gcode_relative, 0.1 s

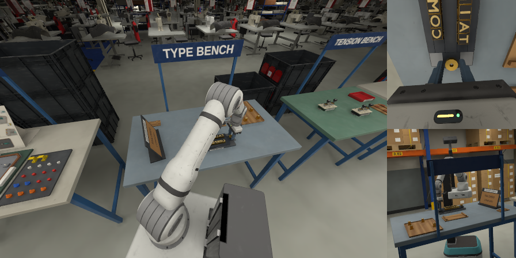R -177 -581 52, 0 0 -100, 50 -87 0, 34. Base. Head -77 46. Camera -58 72 747, 16 -68 -72, -97 -23 0

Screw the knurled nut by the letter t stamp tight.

G91 G1 X-0.9 Y-0.3 Z-0.1 A0.0 B0.0 C0.9 S0.2
